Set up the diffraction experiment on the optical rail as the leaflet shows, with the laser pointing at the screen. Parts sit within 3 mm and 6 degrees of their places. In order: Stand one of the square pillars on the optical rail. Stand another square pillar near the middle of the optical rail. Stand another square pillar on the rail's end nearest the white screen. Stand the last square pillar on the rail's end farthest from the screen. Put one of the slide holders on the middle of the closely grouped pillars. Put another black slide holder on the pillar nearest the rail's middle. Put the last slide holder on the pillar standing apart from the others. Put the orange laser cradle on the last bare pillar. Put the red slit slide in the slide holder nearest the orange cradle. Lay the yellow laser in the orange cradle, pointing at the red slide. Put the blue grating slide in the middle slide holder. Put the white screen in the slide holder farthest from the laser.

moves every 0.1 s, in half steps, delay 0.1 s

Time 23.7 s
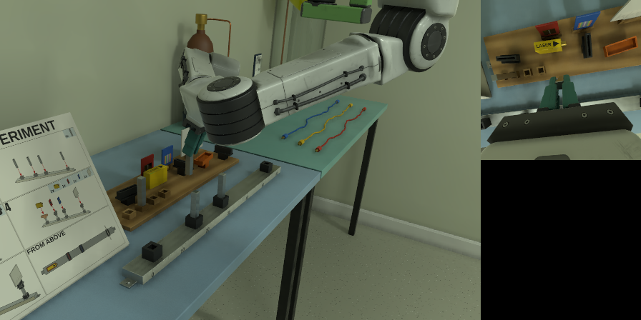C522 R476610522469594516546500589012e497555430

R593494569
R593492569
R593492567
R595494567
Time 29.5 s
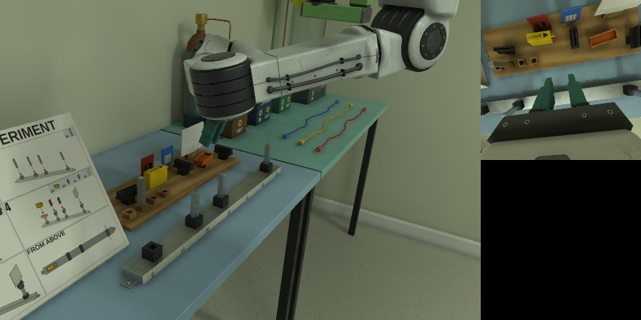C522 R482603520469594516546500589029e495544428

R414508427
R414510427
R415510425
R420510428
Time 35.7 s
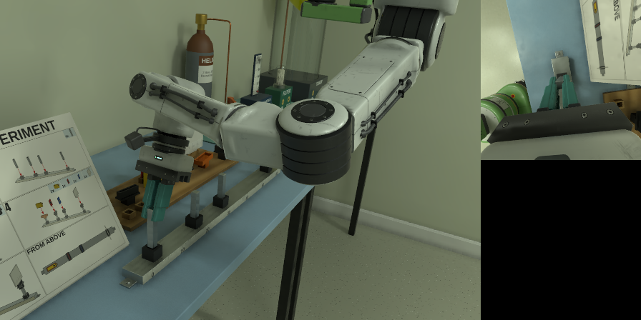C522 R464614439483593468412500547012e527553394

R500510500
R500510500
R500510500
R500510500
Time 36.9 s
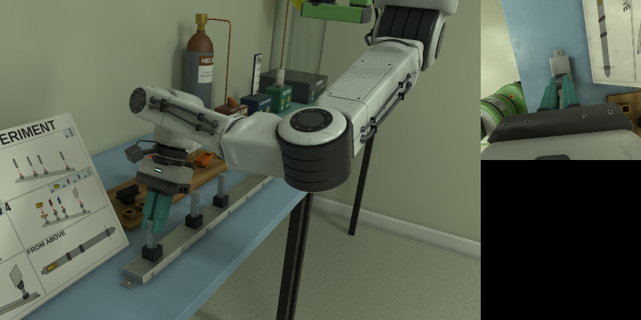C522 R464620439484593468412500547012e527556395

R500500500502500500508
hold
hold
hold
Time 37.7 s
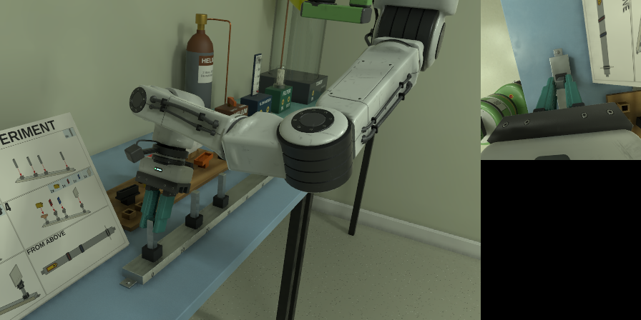C522 R464619439483594469412500547020e528556395

R497440507
R487438528
R475452558500504500500
R464480583500506500500
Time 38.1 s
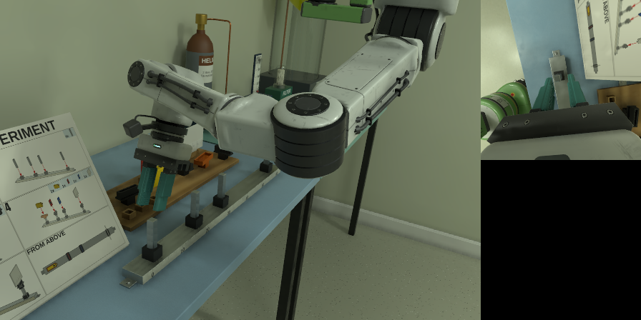C522 R462608443483594469412500547028e524551395

R458506592500506500500e428498568
R458522594500506500500
R460526594500506500500
R460526594500506500500
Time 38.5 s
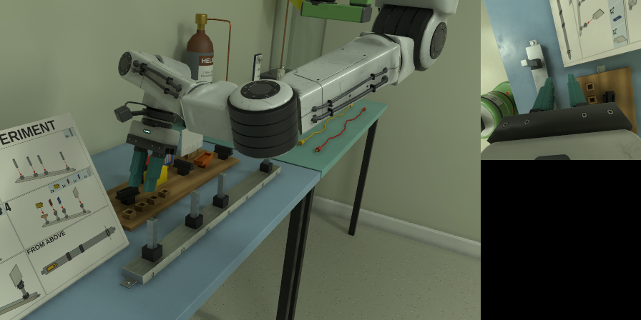C522 R455608460482594470414500551028e510551408

R458526594500506500500
R458526594500506502500
R458524594500506502500
R463524589502506500500
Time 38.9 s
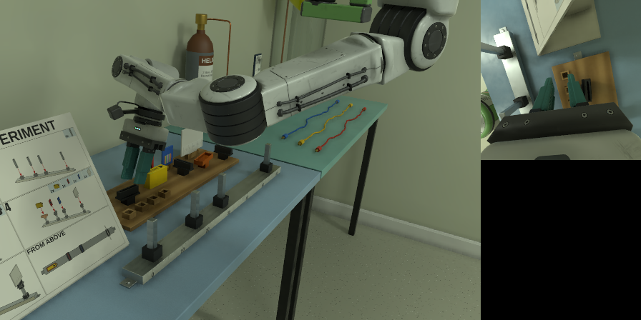C522 R445615483481594470416501554028e499553426

R467526577502506500500
R476528552
R487530526
R497522506
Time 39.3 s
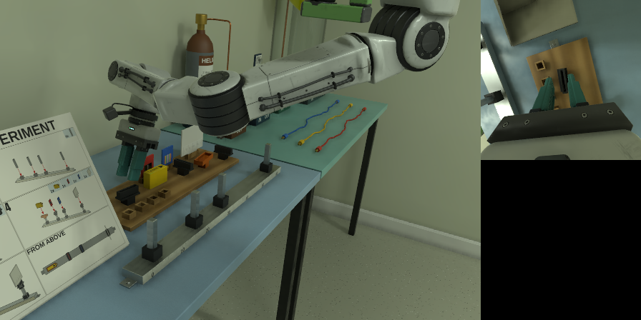C522 R438621497481594471418500557028e493555443

R500510500
hold
hold
R502514500
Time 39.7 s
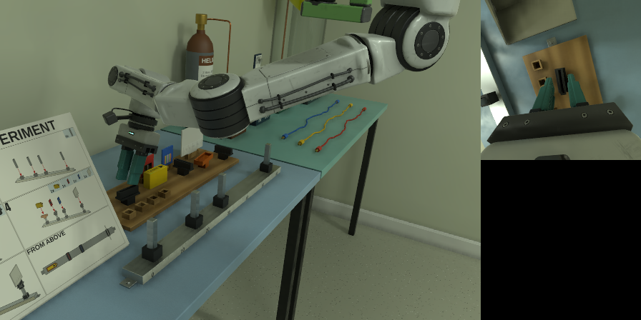C522 R438623497480594471418500557028e493557444

R502528500500502500479
R500534500
R500528500
R502518500
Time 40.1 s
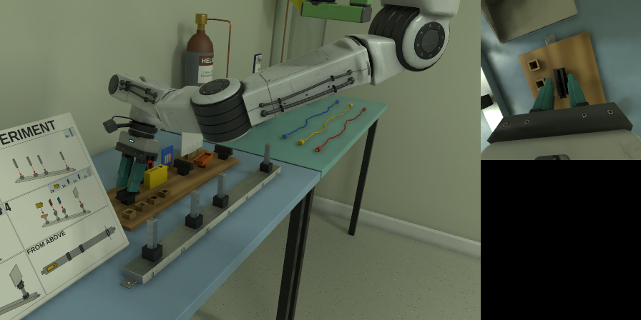C522 R438628497480594472418500558028e494559445

hold
hold
hold
hold
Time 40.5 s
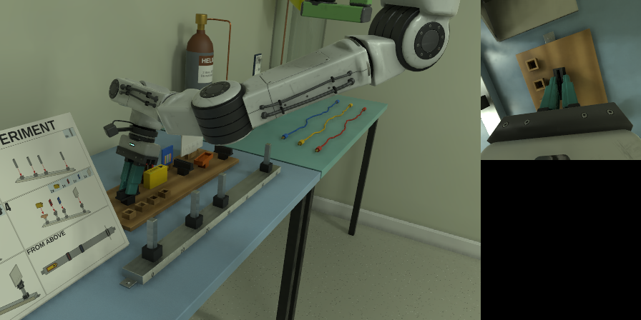C522 R438630497480594472418500558011e495560445

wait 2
R500486498e495488495
R503470496500502500500
R512460492500512500500
R525458486500524500500
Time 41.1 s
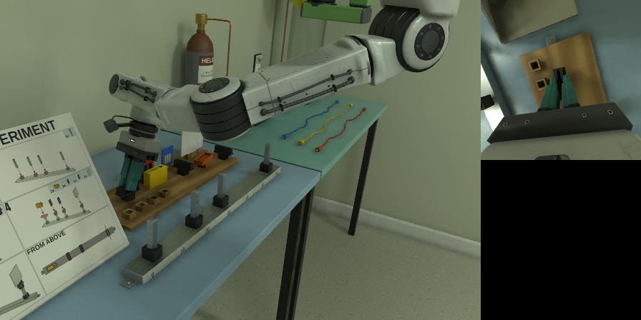C522 R439626497479594472419500559011e494558444

R534464480500532500500
R537472479500536500500
R537478477500538498500
R539478477500538498500
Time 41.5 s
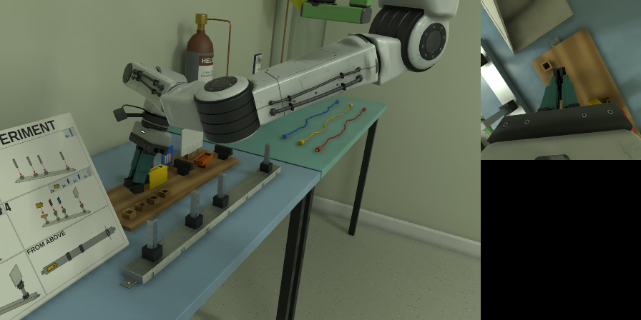C522 R446619493473594478436499577011e497555433

R539478479500538500500
R539476479500538500500
R539478477498538500500
R539478477500538500500
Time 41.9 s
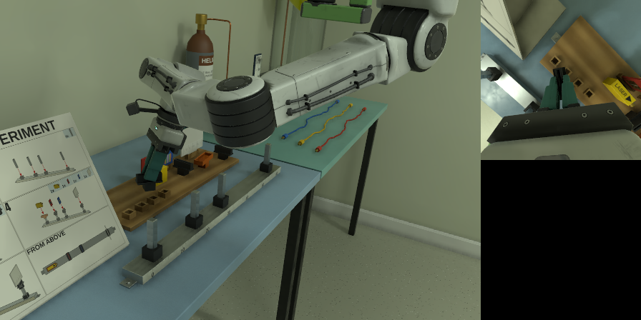C522 R454615488468594486460500592011e502552420

R539478479500538500500e528472448
R539478479500538498500
R541476479500538498500
R541478477500538500500
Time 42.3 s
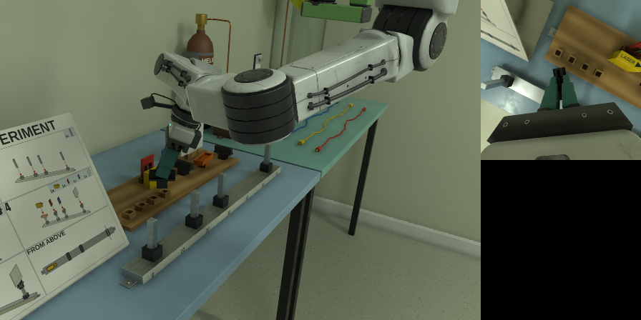C522 R462610483465594496487500599011e508546409

R541476479500538500500
R541478479500538500500
R541478477500538500500
R541478477500536500500
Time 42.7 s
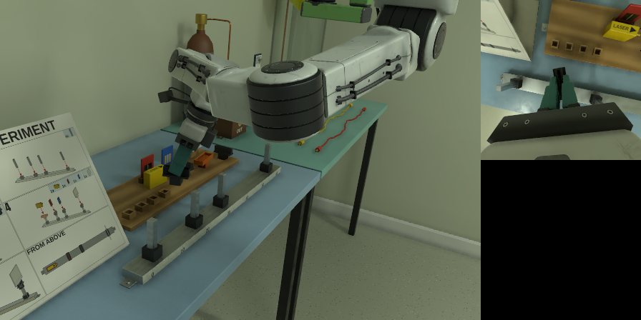C522 R471605479465594505515500599011e516541399

R539478479500536500500
R538480481500536498500
R532494484500530498500
R523510488500520500500
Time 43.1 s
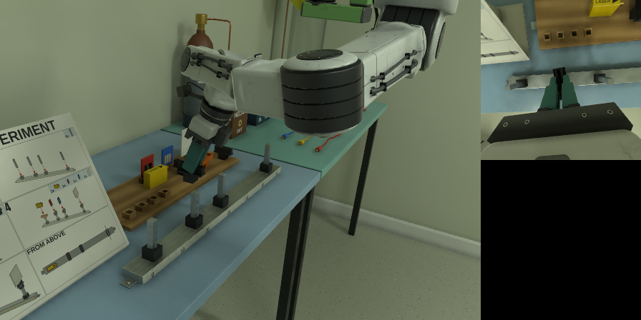C522 R479601474468594514540500591011e526535390

R513522494500510500500
R504524499
R500516500
R500506500500500500500
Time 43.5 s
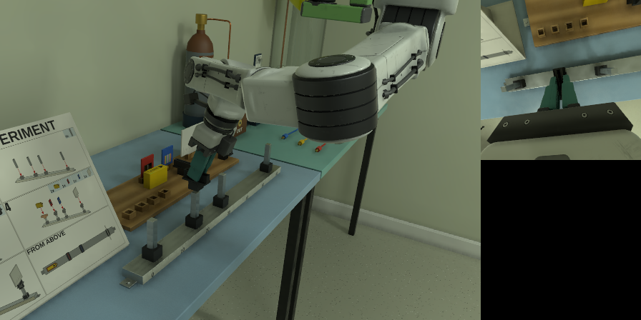C522 R481605473469594516547500588011e530536387

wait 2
R500498500
R500500500
R498502502
R498506502
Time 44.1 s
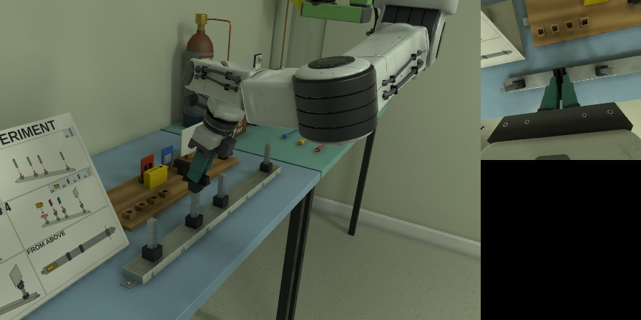C522 R481606473469594516547500588011e530537387

R500508500
R502508500
R500508500
R500508500
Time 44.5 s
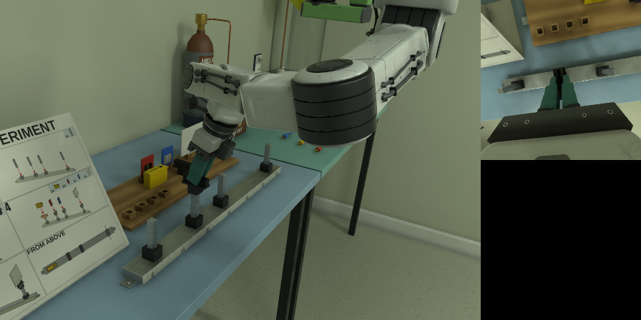C522 R481608473469594516547500588011e530538388

R500510500
R500510500
R500508500
R500508500
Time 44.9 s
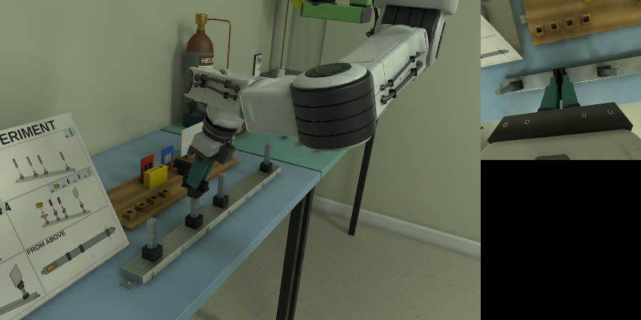C522 R481610473469594516547500588011e530539388

R500510500
R500508500
hold
hold
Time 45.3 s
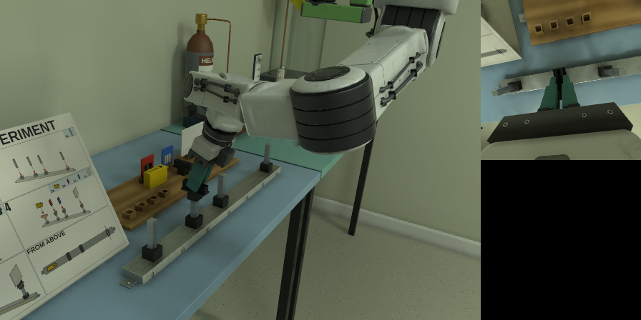C522 R481611473469594516547500588011e530540388

R500500500500500500510
R500500500500500500508
hold
hold
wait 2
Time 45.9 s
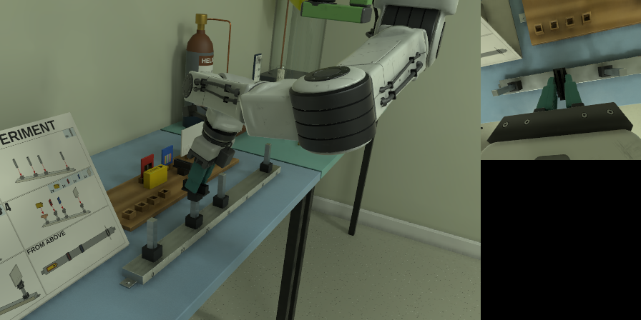C522 R481611473469594516547500588019e530540388

R502492500500500500509
R502480500
R499460506
R497442518
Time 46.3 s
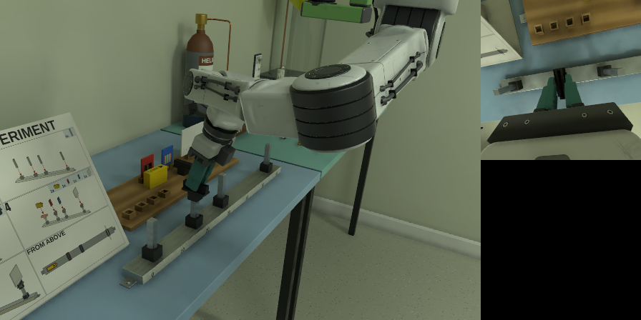C522 R481610473469594516547500588019e530539388

R492446541
R486472573500502500500e436516549
R480500592e421538570
R479520600e421548583
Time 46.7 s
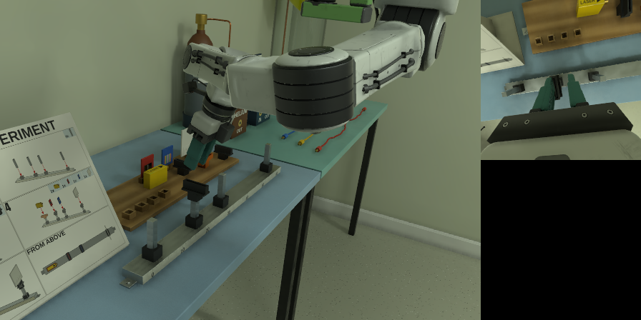C522 R479600482469594516547500588028e521536393

R479528600e428548588
R481530600500502500500e434538591
R481528598e442532593
R481530598500502500500e447526594
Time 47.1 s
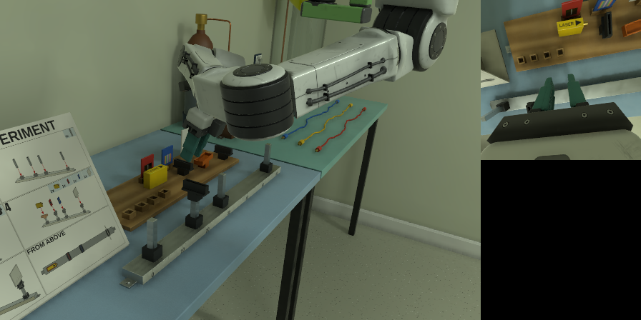C522 R475605503470594516548500588028e505545411

R481530598
R481530600
R479528600500502500500
R479528598
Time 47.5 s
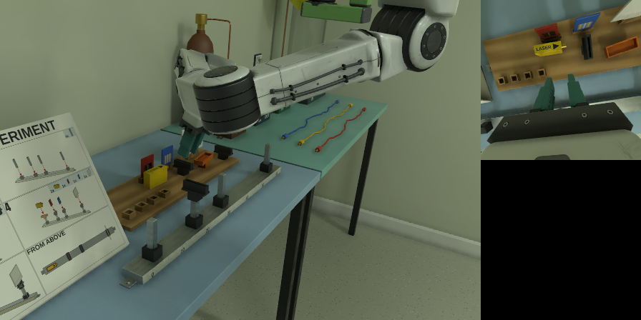C522 R471612524470594516549500587028e495550432

R482528592
R485528581
R489528557
R493530527
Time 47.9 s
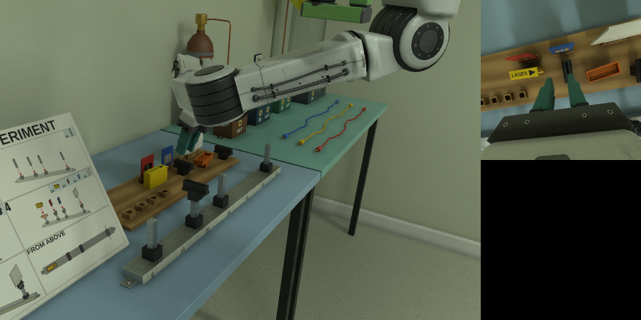C522 R467618543471594516549500587028e491554452

R498524508
R500510500
hold
hold
